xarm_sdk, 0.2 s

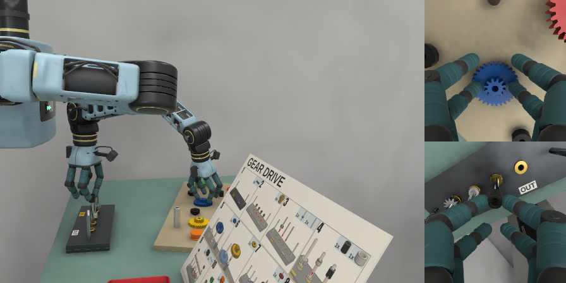R 195 24 111, -2 3 -100, -49 -87 -2, 12, tips 19 -14 131, 19 14 131, -19 14 131, -19 -12 130. L 565 157 41, 21 15 -97, 60 -80 0, 33, tips 19 24 131, 19 -25 131, -19 -24 131, -19 24 131. Base. Camera 275 -947 424, 26 95 -17, 97 -26 3
right.set_servo_cartesian([195.3, 24.5, 110.7, -178.9, 1.9, -29.3])
right.set_gripper_position(94)
right.move_thumb(18.8, -14.2, 131.4)
right.move_index(18.6, 14.3, 130.9)
right.move_middle(-18.6, 13.7, 130.6)
right.move_ring(-18.6, -11.9, 130.5)
left.set_servo_cartesian([564.5, 157.3, 40.6, 179.9, -14.9, 36.7])
left.set_gripper_position(250)
left.move_thumb(18.6, 24.4, 130.7)
left.move_index(18.6, -24.7, 130.9)
left.move_middle(-18.6, -24.4, 130.9)
left.move_ring(-18.6, 24.2, 130.8)
base.move(0.0, 0.0, 0.0)

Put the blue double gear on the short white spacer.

right.set_servo_cartesian([195.4, 24.6, 105.4, -178.9, 1.9, -29.3])
right.set_gripper_position(64)
right.move_thumb(18.8, -12.8, 131.0)
right.move_index(18.6, 12.1, 130.1)
right.move_middle(-18.6, 13.3, 130.8)
right.move_ring(-18.6, -12.3, 130.6)
left.set_servo_cartesian([564.5, 157.6, 38.4, 180.0, -15.0, 36.7])
left.set_gripper_position(194)
left.move_thumb(18.6, 21.9, 130.7)
left.move_index(18.6, -21.2, 130.9)
left.move_middle(-18.6, -24.4, 131.1)
left.move_ring(-18.6, 23.4, 131.2)
